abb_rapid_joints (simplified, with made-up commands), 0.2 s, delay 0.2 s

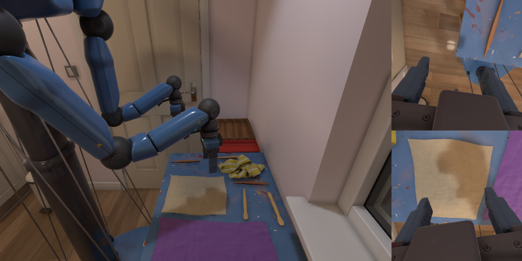R joints -30 20 88 0 -108 16, 488 24 1007, 0 0 -100, 24 -97 0, 81. L joints 30 -10 124 0 -114 -30, 320 356 1005, 0 0 -100, 0 -100 0, 80. Torso joints 831. Base. Camera 494 -612 1504, -7 87 -48, 100 6 -5
T_ROB_R: MoveAbsJ [-30.4,20.2,87.9,0.1,-108.3,16.3], v10, fine, tool0;
T_ROB_R: g_MoveTo 81.1;
T_ROB_L: MoveAbsJ [30.2,-10.1,124.5,-0.2,-114.3,-30.2], v10, fine, tool0;
T_ROB_L: g_MoveTo 79.9;
Set_torso [830.5];
Set_base [0.0,0.0,0.0];

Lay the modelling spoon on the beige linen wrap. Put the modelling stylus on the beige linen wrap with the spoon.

T_ROB_R: MoveAbsJ [-27.8,24.4,81.9,0.1,-106.5,-2.5], v150, fine, tool0;
T_ROB_R: g_MoveTo 72.1;
T_ROB_L: MoveAbsJ [23.7,-10.6,125.0,0.1,-114.6,-23.6], v150, fine, tool0;
T_ROB_L: g_MoveTo 62.9;
